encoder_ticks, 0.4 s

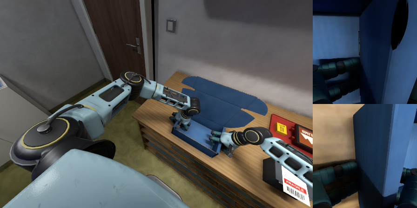R joints 69 41 -94 90 89 -56 -45, 482 -108 827, 0 37 -93, 1 93 37, 14, tips 19 -17 108, 19 14 108, -19 14 108, -19 -17 108. L joints 79 21 -108 81 77 -78 -26, 483 122 819, 0 21 -98, 1 98 21, 13, tips 19 15 107, 19 -14 106, -19 -14 106, -19 15 108. Torso joints 727. Base. Camera 119 43 1424, 54 36 -76, 56 -83 0
2831,2520,981,3070,3066,1407,1536,14,19,-17,108,19,14,108,-19,14,108,-19,-17,108,2949,2291,821,2973,2923,1160,1758,13,19,15,107,19,-14,106,-19,-14,106,-19,15,108,727,0,0,2048

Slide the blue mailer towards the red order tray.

2831,2520,982,3069,3067,1407,1535,32,19,-25,109,19,24,109,-19,25,108,-19,-24,109,2949,2290,820,2972,2923,1160,1756,32,19,24,109,19,-25,110,-19,-25,110,-19,24,108,727,0,0,2048
